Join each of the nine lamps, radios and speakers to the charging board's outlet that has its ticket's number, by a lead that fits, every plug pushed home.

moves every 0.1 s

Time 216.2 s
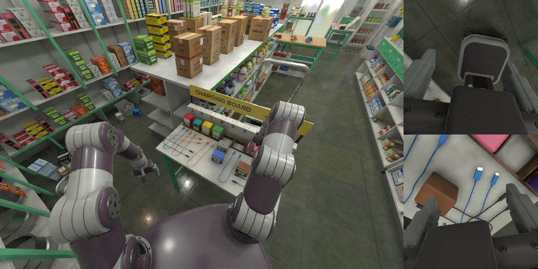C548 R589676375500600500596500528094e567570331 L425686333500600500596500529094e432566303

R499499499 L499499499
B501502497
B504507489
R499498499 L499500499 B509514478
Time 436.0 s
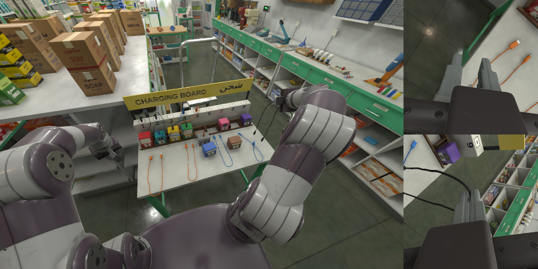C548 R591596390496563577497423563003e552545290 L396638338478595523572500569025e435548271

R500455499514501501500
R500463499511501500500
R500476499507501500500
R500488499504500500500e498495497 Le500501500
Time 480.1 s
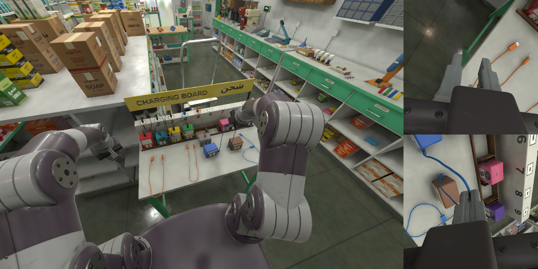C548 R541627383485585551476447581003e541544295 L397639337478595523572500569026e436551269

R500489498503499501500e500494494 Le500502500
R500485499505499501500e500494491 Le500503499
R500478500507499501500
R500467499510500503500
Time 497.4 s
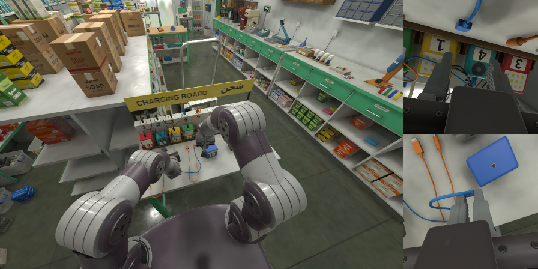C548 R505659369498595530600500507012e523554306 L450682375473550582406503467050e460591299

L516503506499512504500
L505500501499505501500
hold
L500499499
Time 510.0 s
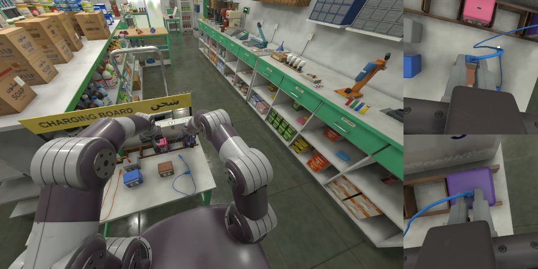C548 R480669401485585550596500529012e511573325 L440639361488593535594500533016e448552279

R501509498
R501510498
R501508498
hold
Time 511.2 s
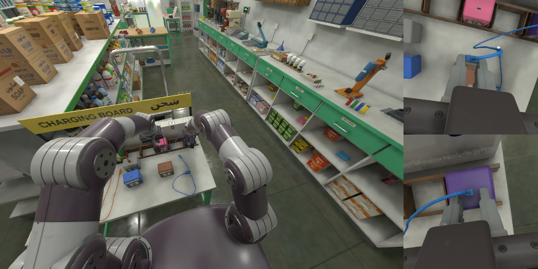C548 R480670400485586549596500529027e511574325 L440639361488593535594500533016e448552279

R501495496
R503487490
R507476483 L503499500
R521463476498505499500 L516499504502500501500
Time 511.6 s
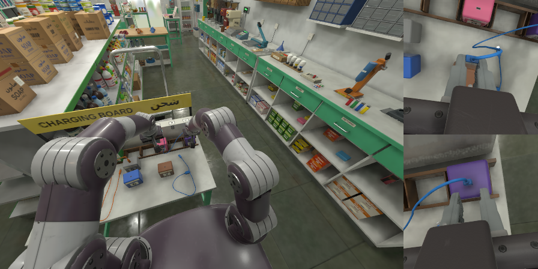C548 R482665397485586549596500529027e513569321 L441639361488593535594500533016e448552279

R537454471494510499500 L533498512505501502500
R554452472491516499500 L549497530507502502500
R563455475489520498500 L557498549508503502500
R556466483490518498500 L548499566508503502500
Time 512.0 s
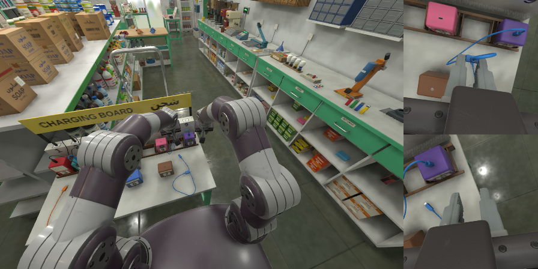C548 R505643385497591541600501505027e524552309 L461638377485589543595501531016e455557288

R542476489492514498500 L531499576508502502500
R523487494495509499500 L508501575
R508495497497504499500 L489503568
R501498498 L482511555
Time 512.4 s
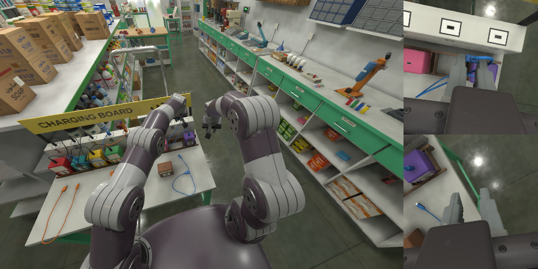C548 R514639382502594535600500494027e528548305 L464640407485587547595501530016e460577310

Re499502502 L485520540e495550534
L491523523
L495520508
L493512499
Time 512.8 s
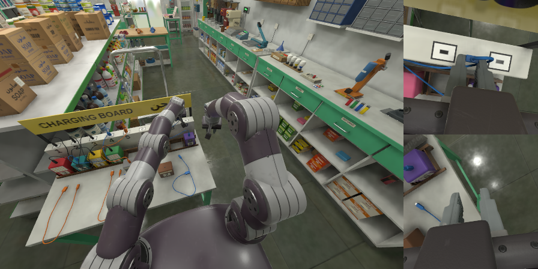C548 R514640382502594535600500494027e528549305 L461650416484586549596501530016e459594319

L490504496
L486500495
L483500493
Re500502501 L483499493e491486497
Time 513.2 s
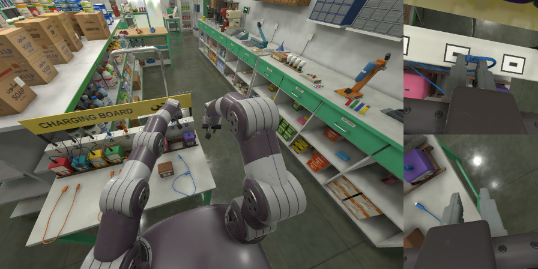C548 R514640382502594535600500494027e528549305 L455651414485586549596500529016e456590318

L485499494
L489499495
L493499497
hold
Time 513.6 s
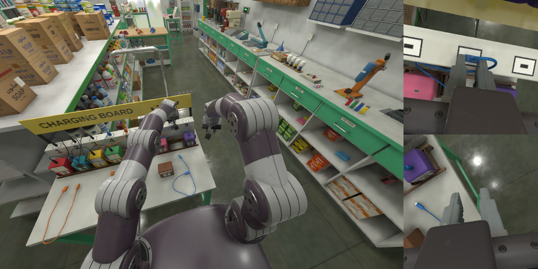C548 R514640382502594535600500494027e528550305 L451651413485586549596500530016e454586317

L499499498
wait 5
L499499499
hold
L499499498
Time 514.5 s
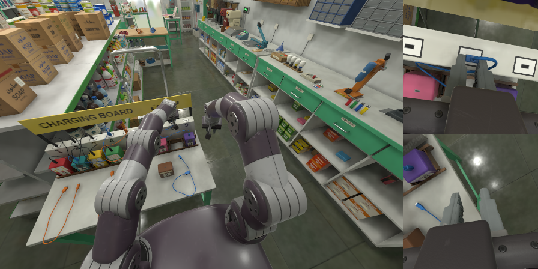C548 R514640382502594535600500494027e528550305 L451651413485586549596500530016e454586317

hold
hold
L500500499
L500502499
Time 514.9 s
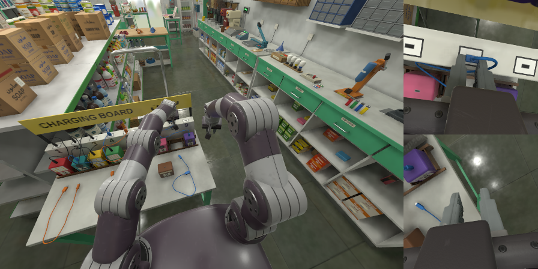C548 R514640382502594535600500494027e528550305 L451651413485586549596500530016e454586317

L500503499
L499503499
L499503499
L499503499
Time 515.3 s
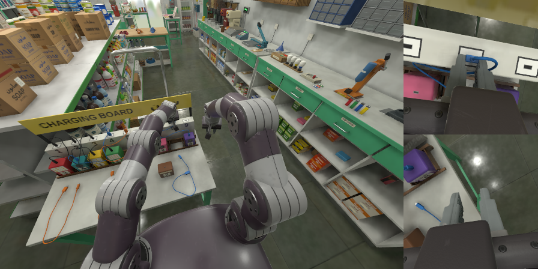C548 R514640382502594535600500494027e528550305 L450653413485586549596500530016e454587318

L500504499
L500504499
L500504498
L500505498
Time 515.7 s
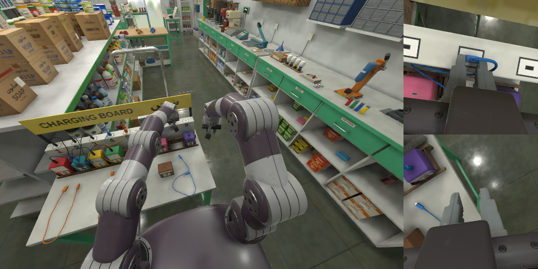C548 R514640382502594535600500494027e528550305 L450654414484586549596500530016e454588318

L500507498
L500508498
L499509498
L499511498
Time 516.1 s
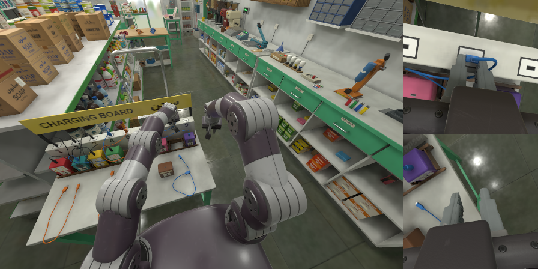C548 R514640383502594535600500494027e528550306 L450655414484585550596500530016e454589318

L499510498
hold
L500507498
L500506498
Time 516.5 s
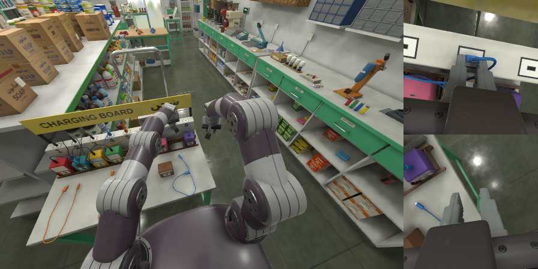C548 R514640383502594535600500494027e528550306 L450656414484585550595500530016e454589319

L500505498
hold
hold
R500499499500495496500 L499502498499500500515
R501500499499489491500 L499500498
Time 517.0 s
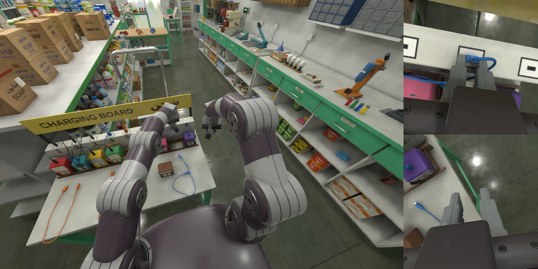C548 R514640383503594535600498497027e528550305 L450655414484585550595500530016e454589318

R502501499497479483500 L500499497
R504501499496469476500 L501496496
R505501499496462471500 L503488490
R506501498496458468500 L504478482
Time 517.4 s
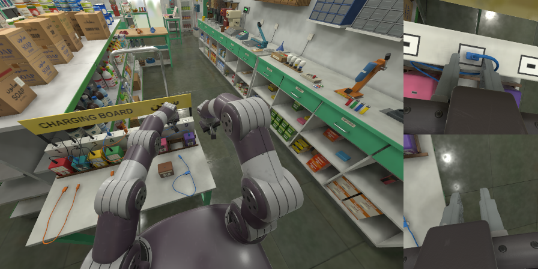C548 R516641382519592535586467539027e524551306 L451654412484586549595500530031e454586316

R505502497496457467500 L500470469499499499500
R503502496495455466500 L494467456497498499500
R499502495496455466500 L483473442495497498500
R495503494496455467500 L472482433494495498500
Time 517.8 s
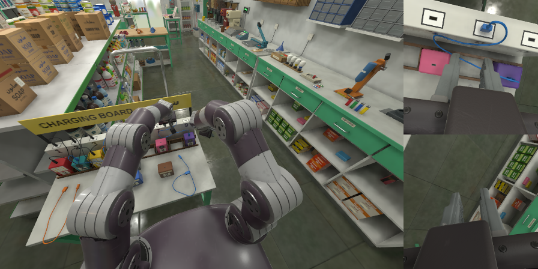C548 R517642382536580548521443580027e520552305 L448642395485587546595500532031e452566303

R490503492497455467500 L465490431493494497500
R486503491498455468500 L463495432491494497500
R481503490499455468500 L465497436491494497500
R476503488499455468500 L469498443492494498500
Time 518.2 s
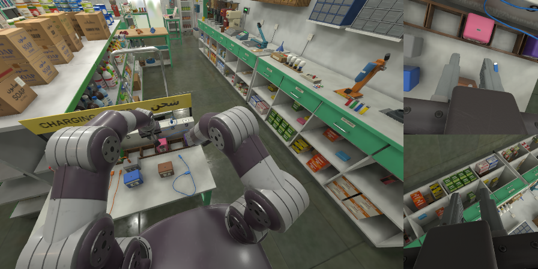C548 R512644379532565569441456568027e518554301 L434639367485592537592499540031e446551285

R471503486500455469500 L478499459494496499500
R468503486501457472500 L488498477
R471503487502464477500 L495499489498498500500
R477502490502472483500
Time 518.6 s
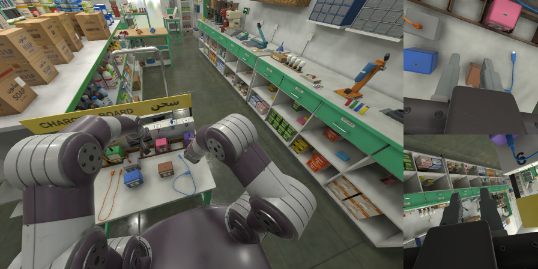C548 R499645373510555583402491518027e517555296 L428638355485594532590500543031e444548278

R486500494501483491500
R493499497500493496500 L500499500
R498499499500498499500
R500499499
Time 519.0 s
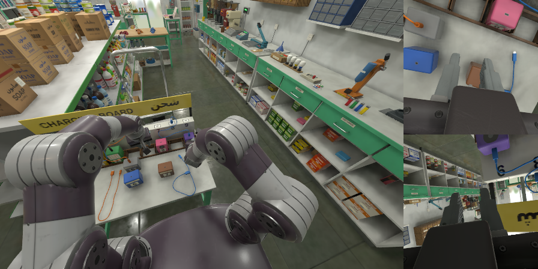C548 R494646372502553584400501502027e517556295 L427638355485594531590500544031e443548278

hold
hold
hold
hold
B498497501
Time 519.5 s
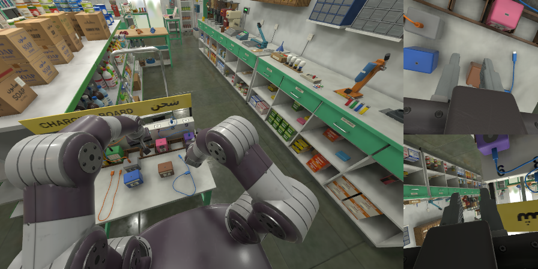C548 R494645371502553584400501502027e517555295 L428639355485594531590500544031e443548278

B492490506
B484479512
B476469518
B470460522
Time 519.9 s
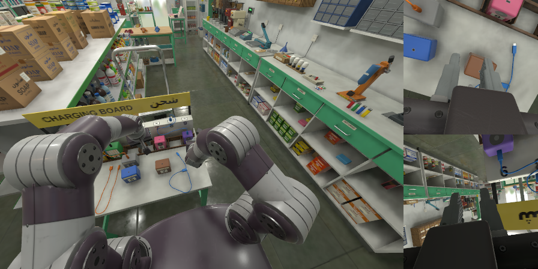C548 R495645371502553584400501502027e519555294 L429639354485594531590500544031e445548277

B465454526
B463451528
B464451527
B466454526
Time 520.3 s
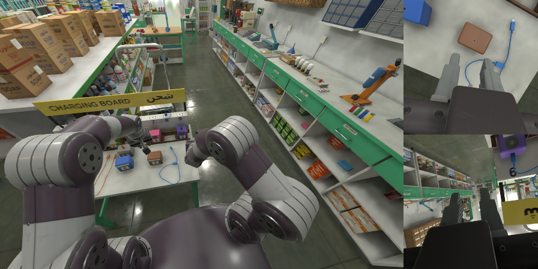C548 R494645372502553585400500502027e514555296 L427638355485594531590500544031e441548280

B469459523
B475467519
B482477513
B490488507
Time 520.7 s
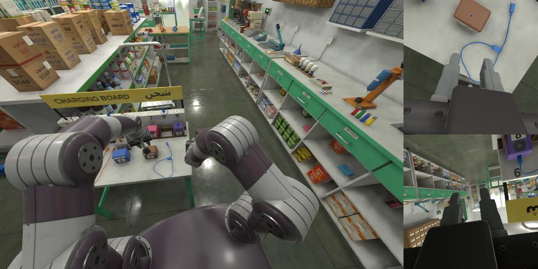C548 R494645372501553585400500502027e514555296 L427638355484594531590500544031e441548279

hold
hold
hold
hold
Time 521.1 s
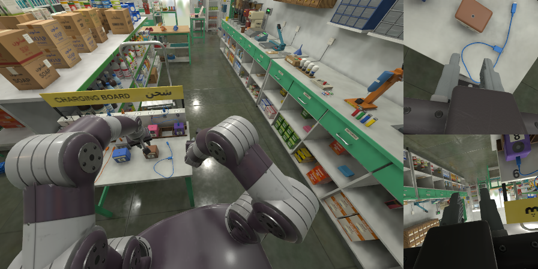C548 R495646371502554584400501502027e518555295 L428639355485594531590500544031e444548278

hold
hold
hold
hold
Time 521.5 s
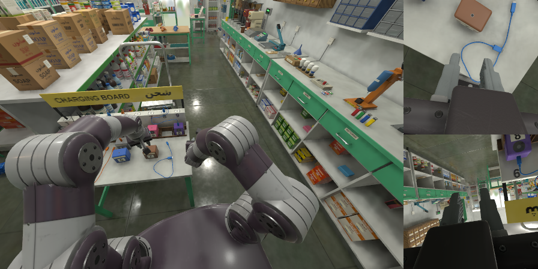C548 R494645372502553584400500502027e517555295 L427638355485594531590500544031e443548278

hold
R500500499500500500524
R495503502500498500500
R486508507500496500500
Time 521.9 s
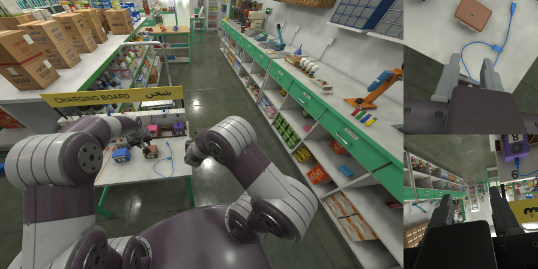C548 R493646372501554584400501501051e516556296 L427638355485594531590500544031e443548278

R473518514501493500500
R460527521501490501500
R451533526501487501500
R445536529501486501500
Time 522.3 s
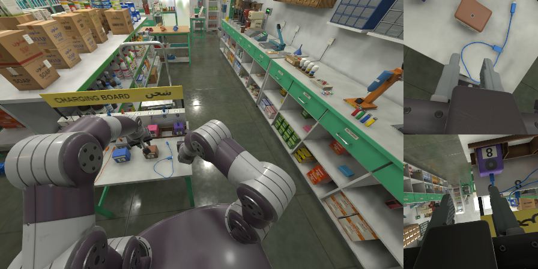C548 R475659383488553584401501485051e507567305 L427639355485594531590500544031e444548278

R444538529501485501500
R444537528502484501500
R445536527502484501500
R448534526501485502500
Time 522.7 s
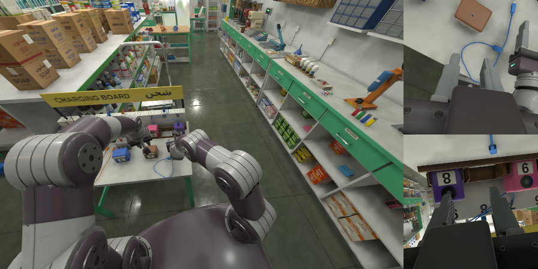C548 R453674394472551581406501467051e497588316 L428638355485594531590500544031e444548278

R458528520501488502500
R471519514501491501500
R484509507
R494503502500497501500
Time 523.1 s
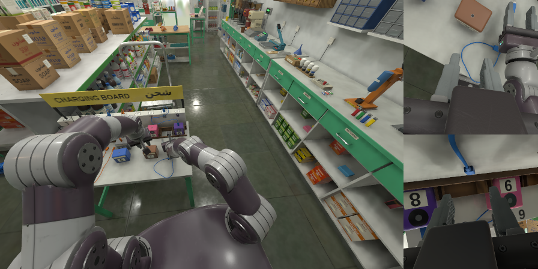C548 R440683401462550577410500455051e492602321 L428639355485594531590500544031e444548278

R498500500
hold
hold
hold
R500501500500501500475
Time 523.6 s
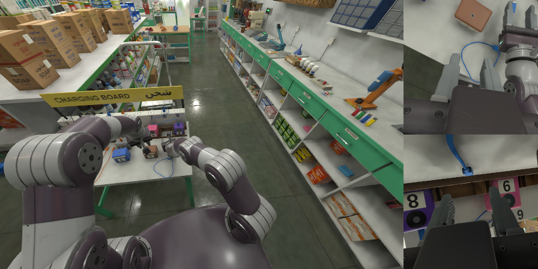C548 R439684402460550577411500454051e493603322 L428638355485594531590500544031e444548278

R498504501500502500500
R497508503500503500500
R497511503501504500500
R498511502
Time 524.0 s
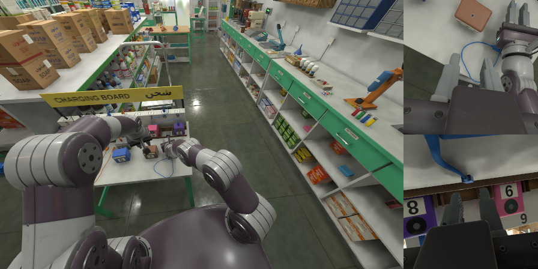C548 R438687403464550579409500458026e490607322 L428638355485594531590500544031e444548278

R499510500500501500500
R501507499500501500500
R501504499
R500501499
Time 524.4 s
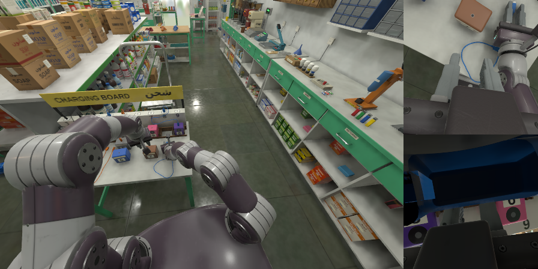C548 R438691403465550579408500460026e489611323 L428638355485594531590500544031e444548278

R500502499
hold
hold
hold
